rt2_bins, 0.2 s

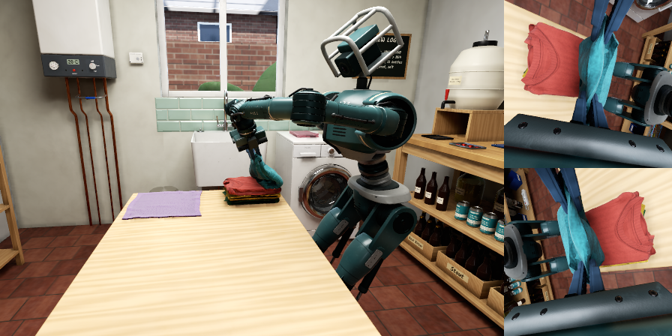R 423 -103 966, -33 32 -89, 94 0 -35, 7. L 420 7 969, -33 -26 -91, -94 0 34, 7. Base. Camera 603 1087 1230, -14 -96 -26, -99 15 1

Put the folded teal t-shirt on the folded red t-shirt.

0 138 128 119 128 141 128 241 138 128 119 129 142 128 241 128 128 128
